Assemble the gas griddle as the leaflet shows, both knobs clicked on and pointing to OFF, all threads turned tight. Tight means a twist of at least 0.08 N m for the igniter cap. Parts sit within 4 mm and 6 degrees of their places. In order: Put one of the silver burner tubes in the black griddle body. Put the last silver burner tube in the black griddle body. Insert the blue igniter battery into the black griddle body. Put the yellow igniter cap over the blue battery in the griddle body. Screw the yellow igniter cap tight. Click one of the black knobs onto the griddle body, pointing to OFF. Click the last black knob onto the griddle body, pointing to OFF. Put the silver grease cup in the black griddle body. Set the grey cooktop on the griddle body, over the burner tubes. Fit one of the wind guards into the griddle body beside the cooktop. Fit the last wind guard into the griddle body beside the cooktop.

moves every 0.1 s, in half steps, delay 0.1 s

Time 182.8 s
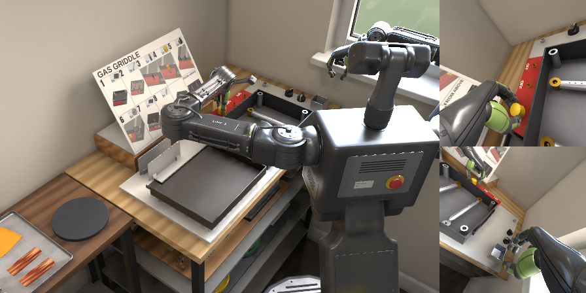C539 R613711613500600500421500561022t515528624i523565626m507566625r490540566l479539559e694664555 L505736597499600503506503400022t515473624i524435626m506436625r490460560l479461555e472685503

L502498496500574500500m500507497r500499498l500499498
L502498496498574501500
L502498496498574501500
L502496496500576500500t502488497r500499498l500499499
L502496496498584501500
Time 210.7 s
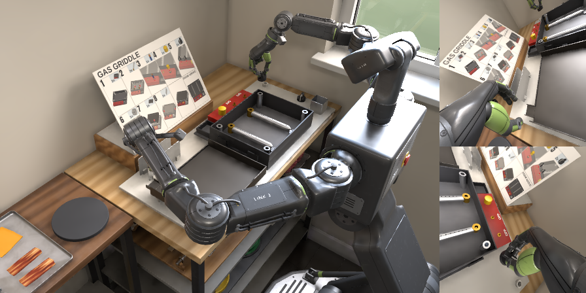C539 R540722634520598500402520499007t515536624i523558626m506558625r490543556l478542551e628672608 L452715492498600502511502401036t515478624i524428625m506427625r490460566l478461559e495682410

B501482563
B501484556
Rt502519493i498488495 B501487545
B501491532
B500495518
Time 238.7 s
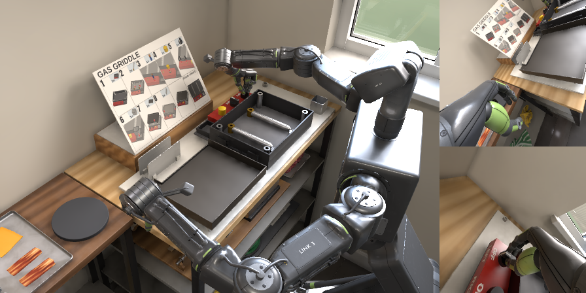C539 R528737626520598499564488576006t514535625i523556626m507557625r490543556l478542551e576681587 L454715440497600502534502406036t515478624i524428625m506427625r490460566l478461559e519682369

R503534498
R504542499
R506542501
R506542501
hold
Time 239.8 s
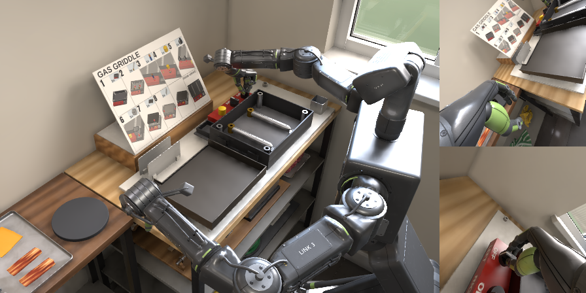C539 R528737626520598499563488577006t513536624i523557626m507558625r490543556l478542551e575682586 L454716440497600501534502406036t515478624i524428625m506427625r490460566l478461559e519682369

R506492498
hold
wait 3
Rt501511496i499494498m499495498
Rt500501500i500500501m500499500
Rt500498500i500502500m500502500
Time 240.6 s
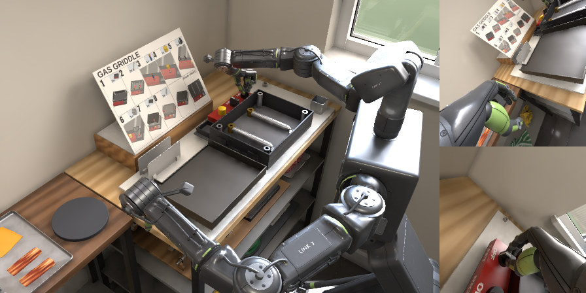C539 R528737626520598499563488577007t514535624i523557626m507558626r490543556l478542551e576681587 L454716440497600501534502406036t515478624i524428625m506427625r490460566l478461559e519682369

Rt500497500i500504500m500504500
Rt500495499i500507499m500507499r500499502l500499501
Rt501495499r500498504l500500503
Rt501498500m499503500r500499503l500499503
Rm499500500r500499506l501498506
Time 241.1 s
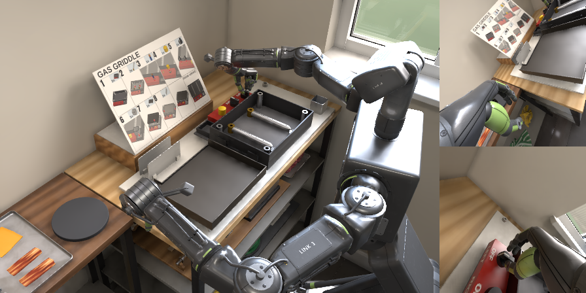C539 R528736626520598499563488577020t514529624i524563625m507564625r490542558l478541552e576681587 L454716440497600502534502406036t515478624i524428625m506427625r490460566l478461559e519682369

R502490499
R503470501r500499505l500500503
R504462517504492502500t500491500i500509500m500509500r500500502l500500502
R509466545505480504500r500500502
R511478565507472503500t500491500i500510500m500510500e529480514
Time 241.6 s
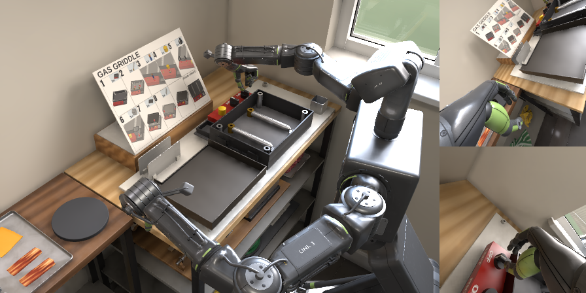C539 R528731628520598501561487578025t515527625i524567625m506567625r490540565l478540558e577679587 L454716440497600501534502406036t515478624i524428625m506427625r490460566l478461559e519682369

R510490578508468504500t500487500i500513500m500513500
R509498572508470504500t500491500i500508500m500509500
R510500556508476504500t500487500i500513500m500513500
R507498534505484504500
Ri500506500
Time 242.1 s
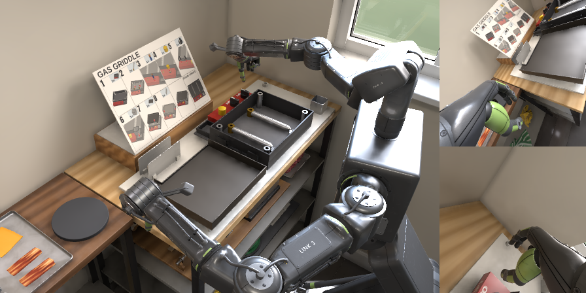C539 R530729646515598511539484590060t515510625i524584626m506585625r490540566l478539559e586677592 L454716440497600501534502406036t515478624i524428625m506427625r490460566l478461559e519682369

R501496502
hold
hold
B500502497
B500510490
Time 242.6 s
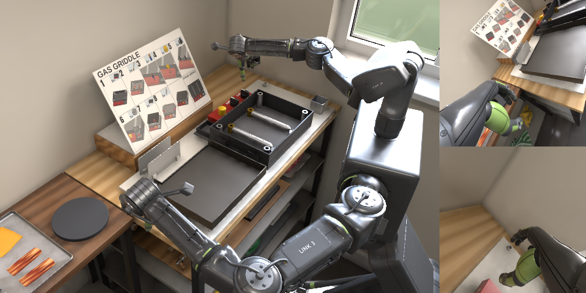C539 R531729648514598512537483591072t515504625i524590626m506591625r490540566l478539559e587677592 L454716440497600501534502406036t515478624i524428625m506427625r490460566l478461559e519682369

B501520479
B501530467
B501540458
B502548450
B503553444
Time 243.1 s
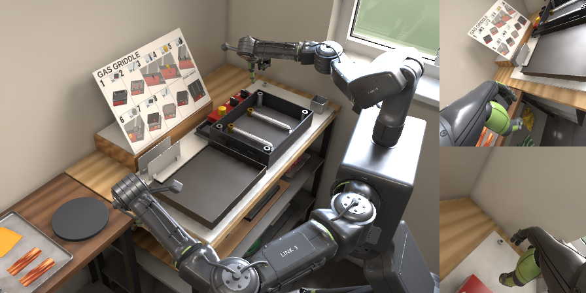C539 R543729644515598511545483588072t515504625i524590626m506591625r490540566l478539559e594676582 L448715444497600502525502403036t515478624i524428625m506427625r490460566l478461559e505682366

B503556439
B503559437
R502500499500498500500 B504559437
B504558438
B503554441
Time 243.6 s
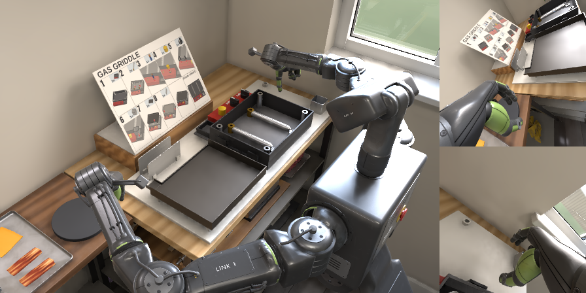C539 R572729626517598507564483575072t515504625i524590626m506591625r490540566l478539559e607677555 L432715454498600502502502400036t515478624i524428625m506427625r490460566l478461559e470682366

B502549447
B502541455
B502533465
B501524474
B500513485
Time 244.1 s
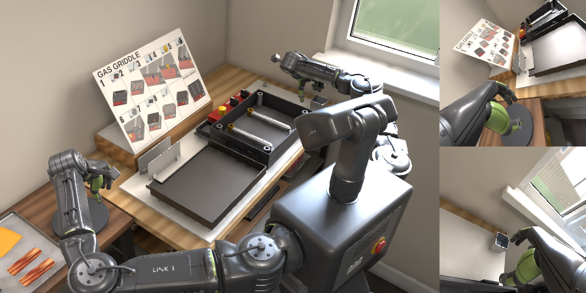C539 R591728608518598504577483562072t515504625i524590626m506591625r490540566l478539559e613677532 L421716465498600503483503401036t515478624i524428625m506427625r490460566l478461559e442682372

hold
hold
hold
hold
hold
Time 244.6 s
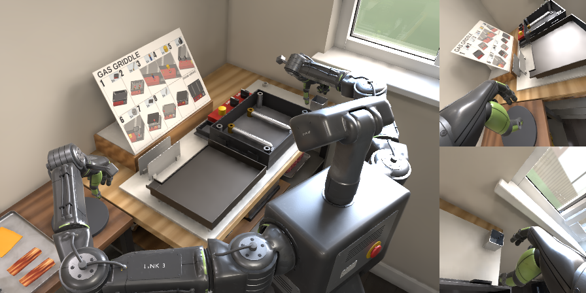C539 R594729606518598503578483560072t515504625i524590626m506591625r490540566l478539559e614677528 L421715467498600503481502402036t515478624i524428625m506427625r490460566l478461559e439682373

hold
hold
hold
hold
R515504519503490501500
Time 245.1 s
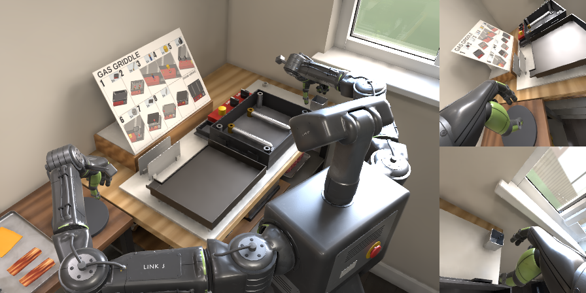C539 R594729605518598504578483560072t515504625i524590626m506591625r490540566l478539559e613677528 L421716467498600503481502402036t515478624i524428625m506427625r490460566l478461559e439682373

R528510544507476503500
R543516565508466504500
R547518575509462503500
R541526562509468503500
R527528539508478502500
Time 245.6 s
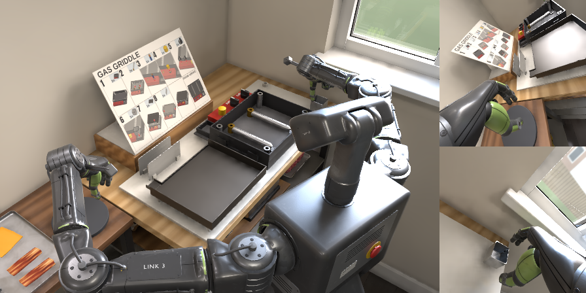C539 R602733619515598512563481575072t515504625i524590626m506591625r490540566l478539559e618680528 L421716467498600503481502402036t515478624i524428625m506427625r490460566l478461559e439682373

R513518518506488501500
R502504503
hold
hold
hold
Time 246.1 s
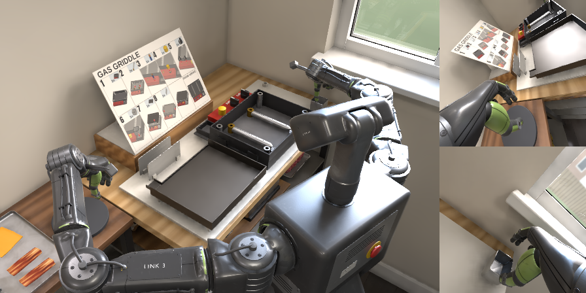C539 R605737625512598517555479581072t515504625i524590626m506591625r490540566l478539559e620683528 L421716467498600503481502402036t515478624i524428625m506427625r490460566l478461559e439682373

hold
hold
hold
R498498497
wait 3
R501518494
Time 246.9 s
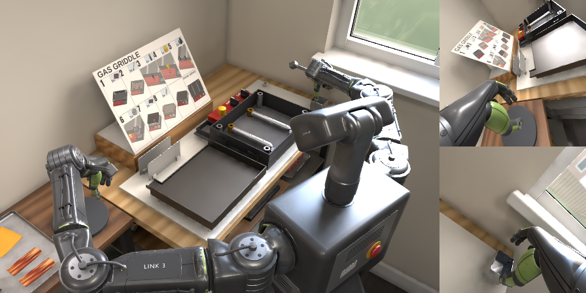C539 R605737625512598517555479581072t515504625i524590626m506591625r490540566l478539559e620683528 L421716467498600503481502402036t515478624i524428625m506427625r490460566l478461559e439682373

R500538493
R501540494
R501530497500502500500e483512504
R501516497e487506502
Re494500499
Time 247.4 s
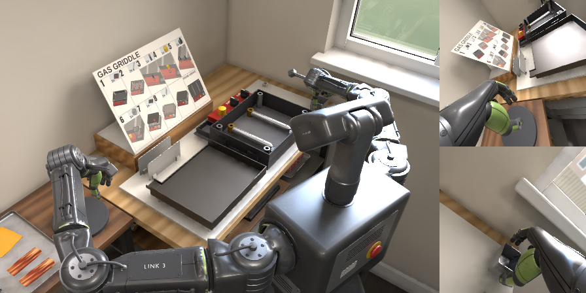C539 R605746624512598517556479580072t515504625i524590626m506591625r490540566l478539559e619686528 L421716467498600503481502402036t515478624i524428625m506427625r490460566l478461559e439682373

hold
Rt500504500i500496500m500495500
hold
Ri500496500m500495500
Rt500503500i500496500m500495500
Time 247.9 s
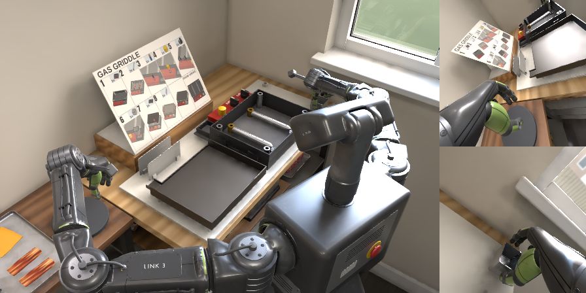C539 R605746624512598517556479580065t515507625i524587626m506586625r490540566l478539559e619686528 L421716467498600503481502402036t515478624i524428625m506427625r490460566l478461559e439682373

Rt500503500i500496500m500495500
Rt500503500i500496500m500495500
Rt500503500i500495500m500495500
Rt500504500i500495500m500495500
Rt500499500i500495500m500499500
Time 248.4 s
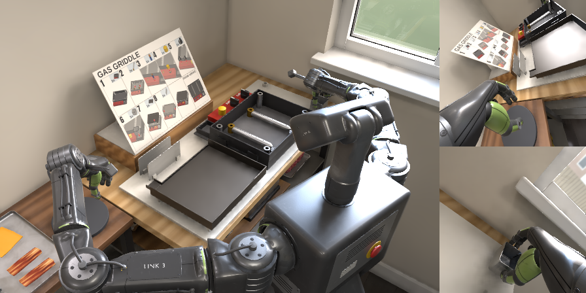C539 R605746624512598517556479580055t515510625i524580626m506579625r490540566l478539559e619686528 L421716467498600503481502402036t515478624i524428625m506427625r490460566l478461559e439682373

Rt500500499i500499500
Rt500505499i500499499m500498499r500500499
Rt501511500i500497500m500495499r500500497l501500498
Rt501513500i499495500m500494499
Rt501511500r500500497l501500497
Rt501512499i499493499m500492499r500500497
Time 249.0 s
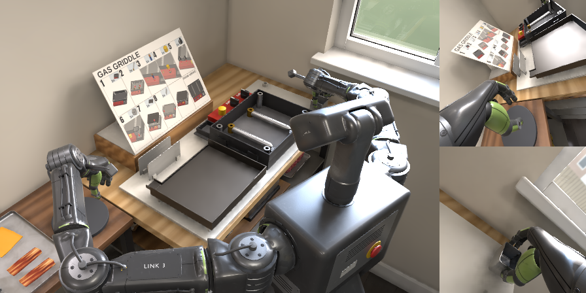C539 R605746624512598517556479580052t515511625i524579626m506578625r490540564l479540558e619686528 L421716467498600503481502402036t515478624i524428625m506427625r490460566l478461559e439682373

Ri500493499r500500497l500500498
Rt500512499r500500497l500500498
R501494497t500513499r500500497l500500498
R498474497
R493448493r500501498l500501498
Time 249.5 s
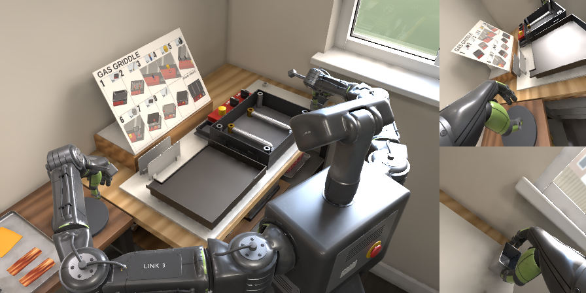C539 R605745624512598517556479580051t515511625i524578626m506577626r491540559l479540554e619686528 L421716467498600503481502402036t515478624i524428625m506427625r490460566l478461559e439682373

R472430481500504500500
R446426467500508500500
R425432459500510500500r499501498l500501499
R418440455500510500500e457466505
R415446454500512500500
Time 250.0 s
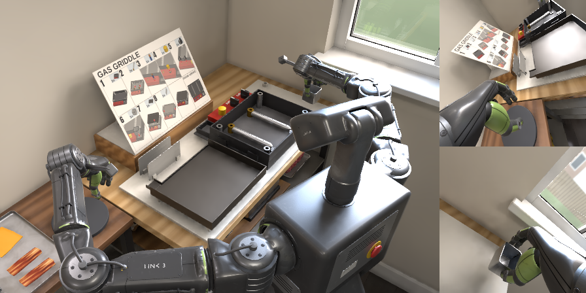C539 R592728617513598516561479577051t515511625i524578625m506577626r490541557l478541552e617679528 L421716467498600503481502402036t515478624i524428625m506427625r490460566l478461559e439682373

R420450455500512500500t501513499r500502499l500501499
R435458462499510498500
R453468471499506498500
R477482484498504501500
hold
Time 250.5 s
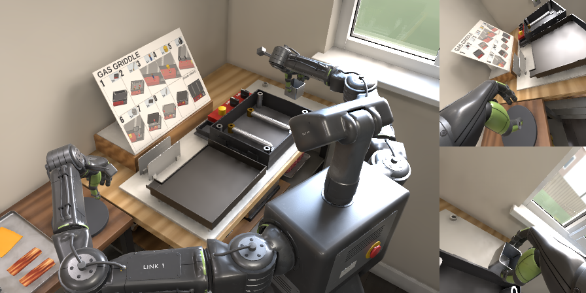C539 R573717608515598515567479571052t515511625i524577625m506577626r490543556l478542551e606673528 L420716467498600503481502402036t515478624i524428625m506427625r490460566l478461559e439682373

R502498499
R502498499
B500500501
B500499510
B500499526
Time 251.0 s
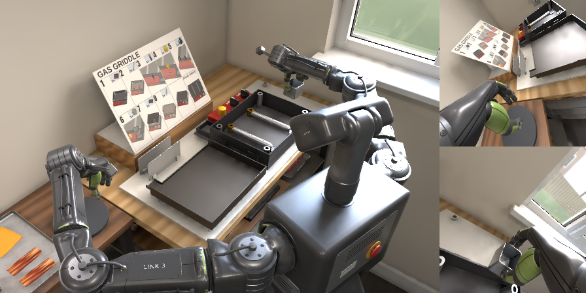C539 R573717608515598514567480571051t515511625i524578625m506577626r490543556l478542551e604672528 L421716467498600503481502402036t515478624i524428625m506427625r490460566l478461559e439682372

B499498544
B499497555
B499497561
B500497559
B500497551
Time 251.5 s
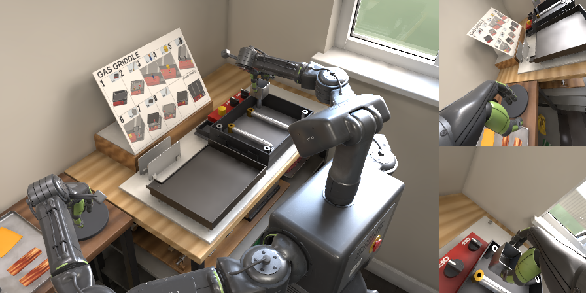C539 R536717606512598517553480583051t515511625i524578625m506577626r490543556l478542551e585672533 L413716439498600502500502400036t515478624i524428625m506427625r490460566l478461559e448682352

B500498537
B499499519
hold
hold
hold
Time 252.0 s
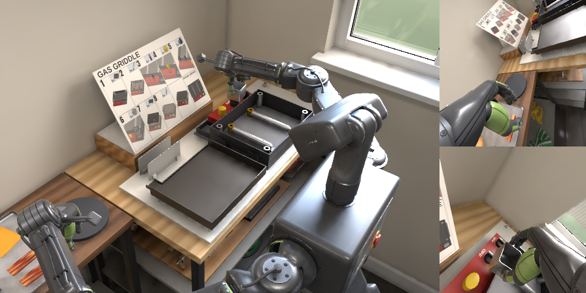C539 R519717603510598518545479587051t515511625i524577625m506577626r490543556l478542551e571672535 L412716425498600502509503400036t515478624i524428625m506427625r490460566l478461559e456682339

hold
hold
hold
hold
hold
R503494498
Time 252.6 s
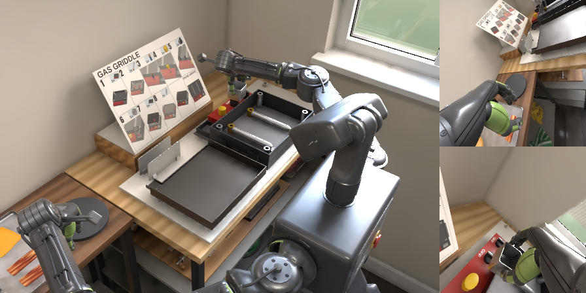C539 R519717603510598518545479587051t515511625i524577625m506577626r490543556l478542551e571672535 L412716425498600502509502400036t515478624i524428625m506427625r490460566l478461559e456682339

R499472496
R492452488500502500500
R467452467500506500500
R443468442500510500500
R428490428500512500500
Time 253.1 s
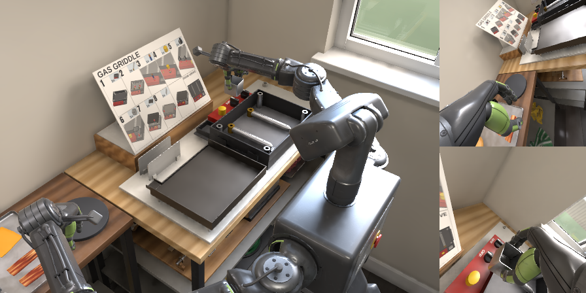C539 R514709598510598517548480586051t515511625i524577625m506577626r490543556l478542551e568669534 L412715425497600502509502400036t515478624i524428625m506427625r490460566l478461559e456682339

R424514426500512500500
R433538435500512500500e423518459
R447556444500512500500
R465570461500508500500
R480578478
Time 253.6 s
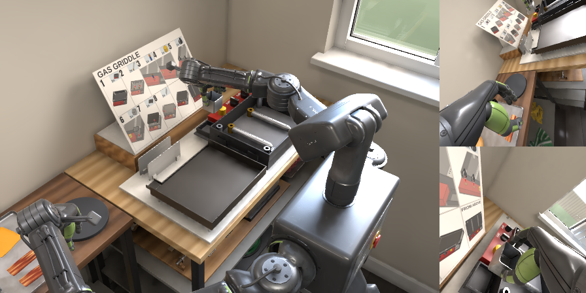C539 R495718580513598517557479580051t515511625i524577625m506577626r490543556l478542551e548673524 L412716425498600502509502400036t515478624i524428625m506427625r490460566l478461559e456682339

R494570492
R501558497
R503532498
R503508498
hold
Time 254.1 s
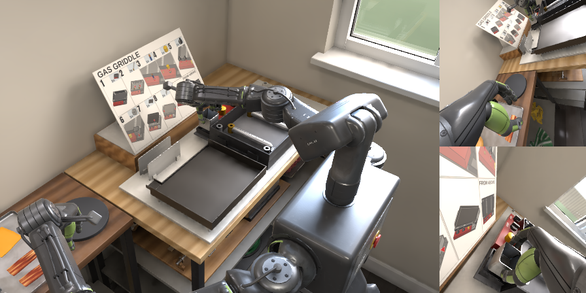C539 R493733579513598516557479579051t515511625i524577625m506577626r490543556l478542551e544682522 L412716425498600502509502400036t515478624i524428625m506427625r490460566l478461559e456682339

R504496499500502500500
hold
hold
hold
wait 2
R508498502
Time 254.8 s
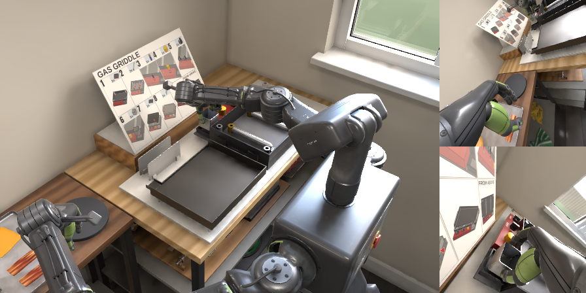C539 R493733579513598516558479579051t515511625i524577625m506577626r490543556l478542551e544682522 L412716425498600502509502400036t515478624i524428625m506427625r490460566l478461559e456682339

hold
hold
hold
R503498501498498501500
R502500503497496502500
R504506502
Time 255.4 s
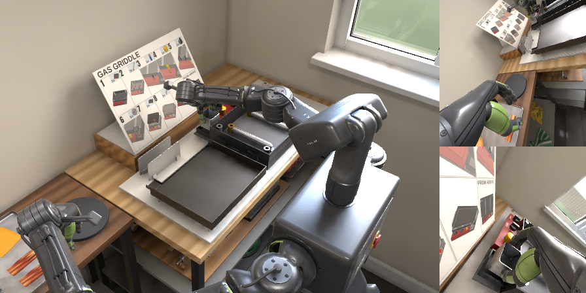C539 R494733579513598516557480579051t515511625i524577625m506577626r490543556l478542551e545682523 L412716425498600502509502400036t515478624i524428625m506427625r490460566l478461559e456682339

R506512501
R503516501
R503514501
hold
R504504499
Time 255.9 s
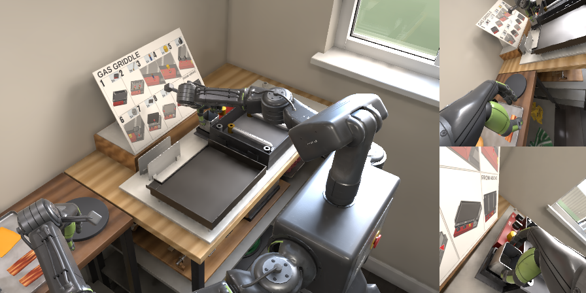C539 R494737579512598515557481580051t515511625i524577625m506577626r490543556l478542551e545684523 L412716425498600502509502400036t515478624i524428625m506427625r490460566l478461559e456682339

hold
hold
hold
R506486501
R506472501
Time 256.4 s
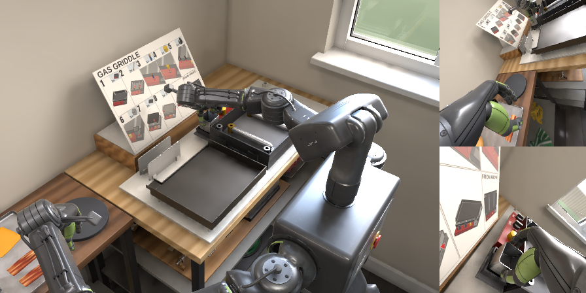C539 R493737579512598515557481580051t515511625i524577625m506576625r490543556l478542551e545684523 L412716424498600502509502400036t515478624i524428625m506427625r490460566l478461559e456682339

R504476499
hold
hold
hold
hold
R503498501497500502500
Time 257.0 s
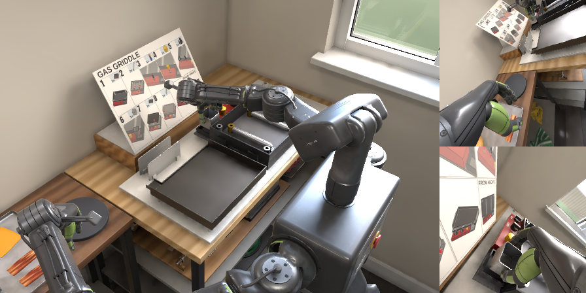C539 R494733579512598515557481580051t515511625i524577625m506576626r490543556l478542551e545682523 L412716425498600502509502400036t515478624i524428625m506427625r490460566l478461559e456682339

R502498499493500505500
R502498499493500507500
R503500501493500507500
R504506499
R504512499
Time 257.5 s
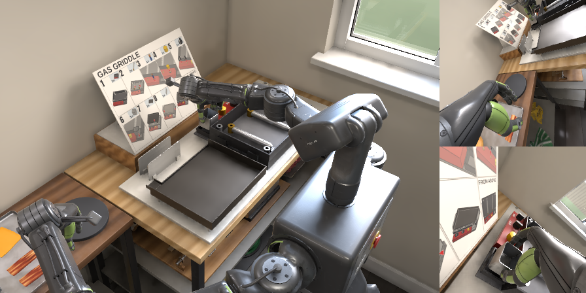C539 R493734579507599510557488581051t515511625i524577625m506577626r490543556l478542551e546682524 L412716425498600502509502400036t515478624i524428625m506427625r490460566l478461559e456682339

R503516498e494504495 Le499500503
R503514498
R502506499
hold
hold
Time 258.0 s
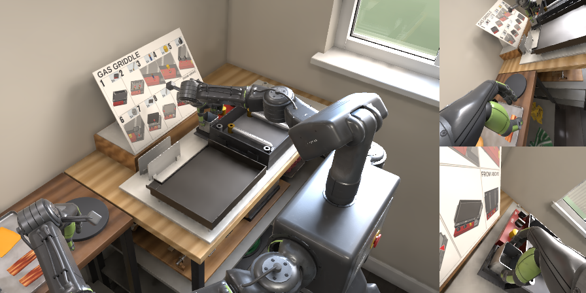C539 R493738579507599510557488581051t515511625i524577625m506577626r490543556l478542551e546683524 L412716425498600502509502400036t515478624i524428625m506427625r490460566l478461559e456682339

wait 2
R504506499
R504516499
R504518499
R503512501
R503504501
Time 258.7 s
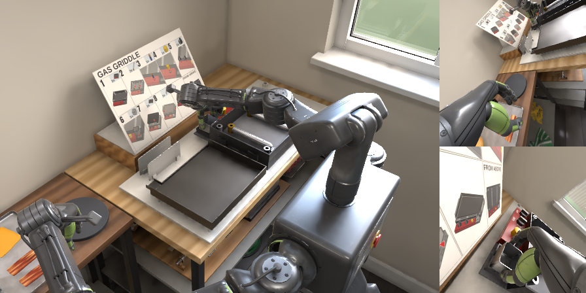C539 R493741579507599510557488581051t515511625i524577625m506577626r490543556l478542551e546685523 L412716425498600502509502400036t515478624i524428625m506427625r490460566l478461559e456682339

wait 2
Rt500507500i500498500m500497499
Rt500501500i500500501m500499500
Rt500498500i500502500m500502500
Rt500496500i500504500m500504500
Rt500495500i500508500m500510500r500499502l500499501
Rt500497500i500507500m500508500r500496504l501498505
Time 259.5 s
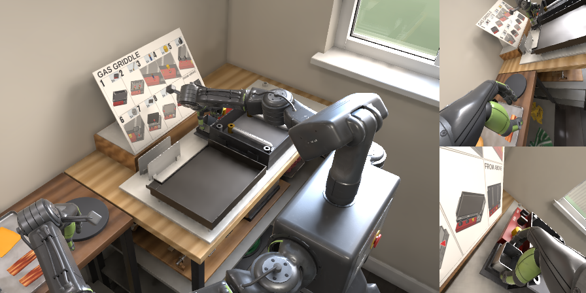C539 R493741579507599510557488581056t515508625i524579626m506579626r490543556l478542551e546685523 L412716425498600502509502400036t515478624i524428625m506427625r490460566l478461559e456682339

Rt500501500m500504500r500499505l500499503
Rr500499503l501498505
R503486498r500501504l500500503
R503462498r500501504
R504444499r500501503l500500502
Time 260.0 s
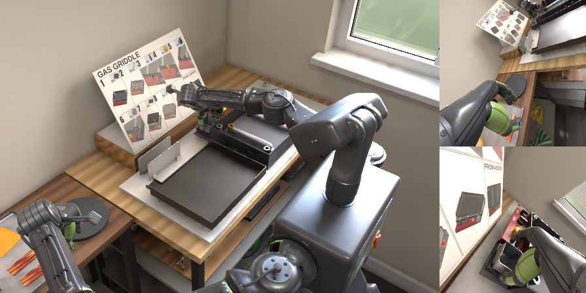C539 R493740579507599510557488581064t515507625i524586626m507586626r490541561l478540557e546685523 L412716425498600502509502400036t515478624i524428625m506427625r490460566l478461559e456682339

R506442498r500500502
R504454499i500499500
R504478499r500499501
Rl501499501
Rr500499501
